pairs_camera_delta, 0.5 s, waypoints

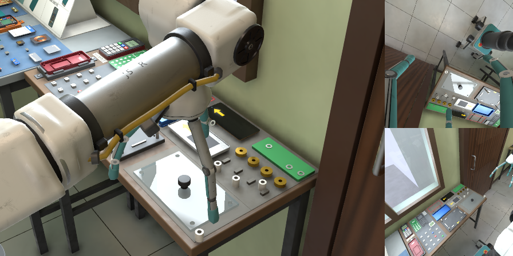R -23 68 792, -4 71 71, -55 -60 58, 175, tips 0 -96 200, 83 48 200, -83 48 200. Base. Camera 782, 1 -81 -59

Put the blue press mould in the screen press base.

position x=-24 y=-122 z=+137 rotation rx=+37.7 ry=-9.8 rz=+1.8 | base forward=+0 left=+0 turn_left=+0.0
